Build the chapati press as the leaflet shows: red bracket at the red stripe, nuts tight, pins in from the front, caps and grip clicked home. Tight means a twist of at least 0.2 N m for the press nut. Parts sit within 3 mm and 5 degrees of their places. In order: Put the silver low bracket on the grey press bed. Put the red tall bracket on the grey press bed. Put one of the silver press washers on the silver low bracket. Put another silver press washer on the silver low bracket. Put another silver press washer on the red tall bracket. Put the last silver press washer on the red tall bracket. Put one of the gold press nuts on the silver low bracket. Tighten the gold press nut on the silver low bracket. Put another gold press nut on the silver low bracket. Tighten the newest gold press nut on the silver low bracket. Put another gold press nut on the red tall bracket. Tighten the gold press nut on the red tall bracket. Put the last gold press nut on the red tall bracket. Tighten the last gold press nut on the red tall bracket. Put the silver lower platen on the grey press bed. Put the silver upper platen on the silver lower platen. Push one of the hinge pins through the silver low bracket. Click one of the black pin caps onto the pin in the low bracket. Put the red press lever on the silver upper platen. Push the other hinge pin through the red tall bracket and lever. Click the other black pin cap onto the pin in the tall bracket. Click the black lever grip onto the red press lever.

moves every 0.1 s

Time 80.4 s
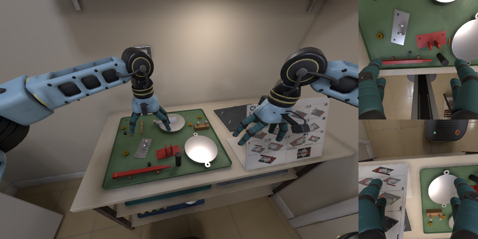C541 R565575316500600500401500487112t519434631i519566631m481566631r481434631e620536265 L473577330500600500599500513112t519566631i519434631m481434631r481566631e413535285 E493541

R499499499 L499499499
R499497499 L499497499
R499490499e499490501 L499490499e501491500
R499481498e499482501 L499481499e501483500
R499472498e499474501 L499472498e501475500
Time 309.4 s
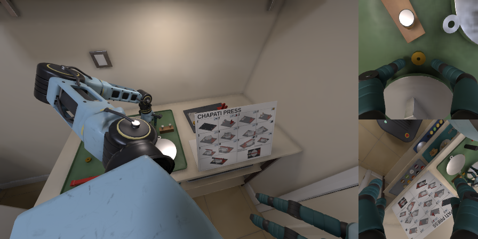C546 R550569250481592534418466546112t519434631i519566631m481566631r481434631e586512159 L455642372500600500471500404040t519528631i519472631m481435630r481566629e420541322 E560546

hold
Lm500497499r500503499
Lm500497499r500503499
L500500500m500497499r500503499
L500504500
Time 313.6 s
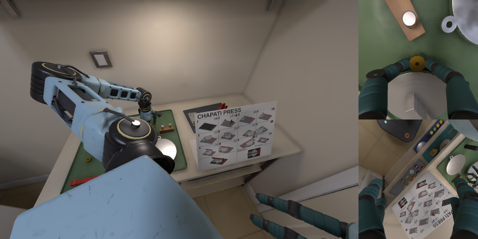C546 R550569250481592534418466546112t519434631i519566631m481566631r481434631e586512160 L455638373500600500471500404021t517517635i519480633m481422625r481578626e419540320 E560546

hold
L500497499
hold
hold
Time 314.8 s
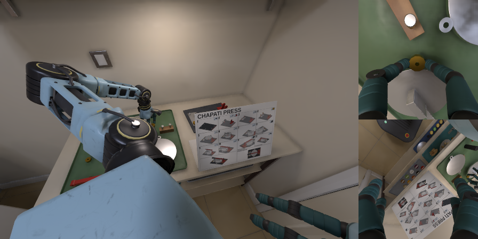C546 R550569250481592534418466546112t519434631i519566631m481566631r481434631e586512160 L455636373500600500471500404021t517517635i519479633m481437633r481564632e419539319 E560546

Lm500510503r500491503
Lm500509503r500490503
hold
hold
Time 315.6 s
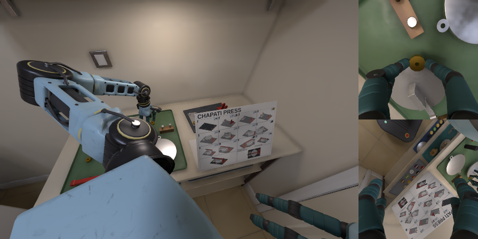C546 R550569250481592534418466546112t519434631i519566631m481566631r481434631e586512159 L455630373500600500471500404021t517517635i519479633m481449636r481552636e418537317 E560546

hold
hold
hold
hold
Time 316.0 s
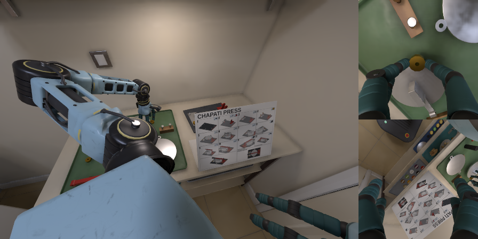C546 R550569250481592534418466546112t519434631i519566631m481566631r481434631e586512160 L455628373500600500471500404021t517517635i519479633m481449636r481552636e417537316 E560546

hold
L500499499500498500500
L499499499500494500500
L498499500500488500500
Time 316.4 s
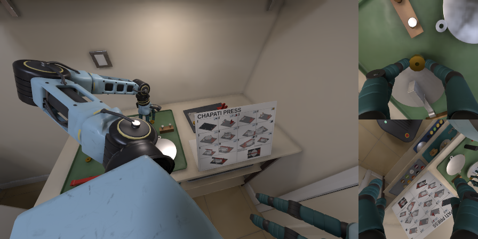C546 R550569250481592534418466546112t519434631i519566631m481566631r481434631e586512160 L455628373500600500474500404021t517517635i519479633m481449636r481552636e417537316 E560546

L497499500500482500500
L496498500500477500500
L495498500500471500500e502491500
L494497500500465500500e504490502
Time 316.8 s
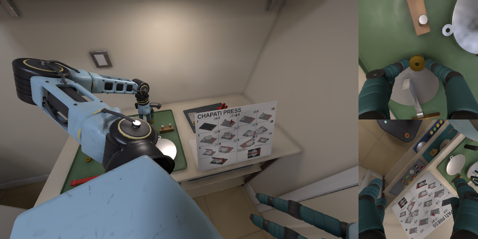C546 R550569250481592534418466546112t519434631i519566631m481566631r481434631e586512160 L454628373500600500498500400021t517517635i519479633m481449636r481552636e418536316 E560546

L494497501500460500500e505488502
L493497501500455500500e506488503
L493497502501450500500e507487503
L493497503501445500500e508486504
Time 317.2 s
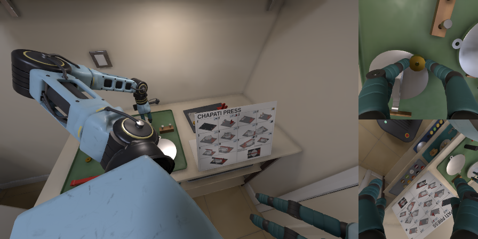C546 R550569250481592534418466546112t519434631i519566631m481566631r481434631e586512160 L451628374500600500546500411021t517517635i519479633m481449636r481552636e420532317 E560546

L494496504501441500500e509485505
L494496505500437500500e510485506
L494496505500433500500e512485507
L494496506500430500500e513486508
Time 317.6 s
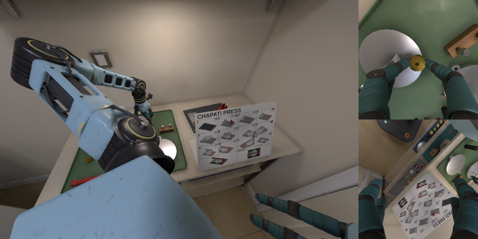C546 R550569250481592534418466546112t519434631i519566631m481566631r481434631e586512160 L449627376500600500593500463021t517517635i519479633m481449636r481552636e423527319 E560546

L495496507501427500500e514486508
L496496508501425500500e515487510
L497496509501423500500e517488511
L497497510500422500500e518489512
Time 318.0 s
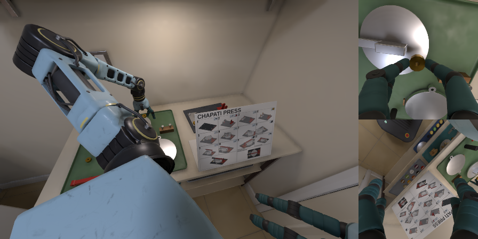C546 R550569250481592534418466546112t519434631i519566631m481566631r481434631e586512160 L448626379500600500589500546021t517517635i519479633m481449636r481552636e428523322 E560546

L498497511500421500500
L498498511500420500500
L499498511500420500500
L500499512501421500500
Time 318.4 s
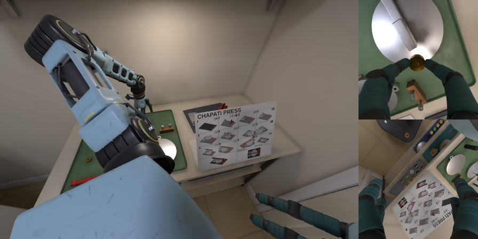C546 R550569250481592534418466546112t519434631i519566631m481566631r481434631e586512159 L447625383500600500517500599021t517517635i519479633m481449636r481552636e434520326 E560546

L500500512501423500500
L500501512500425500500
L501501512500427500500e516501513
L501501512500430500500e514503512
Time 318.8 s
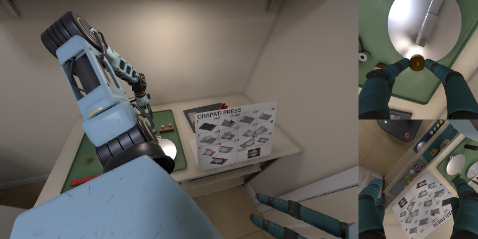C546 R550569250481592534418466546112t519434631i519566631m481566631r481434631e586512159 L447626387500600500435500576021t517517635i519479633m481449636r481552636e440519331 E560546

L501502511500433500500e513503511
L501502510500437500500e514504511
L502502510501441500500e513504510
L501502509501446500500e512504509
